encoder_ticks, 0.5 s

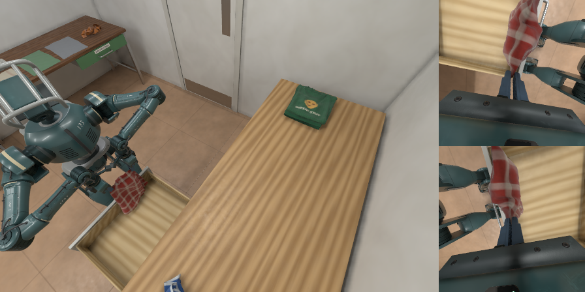R joints 82 37 -81 130 86 -89 2, 316 -75 946, 1 14 -99, 100 0 1, 3. L joints 106 35 -107 129 95 -68 1, 320 71 944, 0 -14 -99, -100 0 0, 7. Torso joints 377. Base. Camera 1047 -85 1902, -34 46 -82, 83 55 -4
2976,2473,1122,3528,3030,1034,2069,3,3253,2451,833,3516,3133,1274,2063,7,377,0,0,2048

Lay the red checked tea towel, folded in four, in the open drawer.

2932,2473,1089,3462,2973,1071,2008,3,3202,2435,798,3446,3085,1303,2016,8,378,0,0,2048
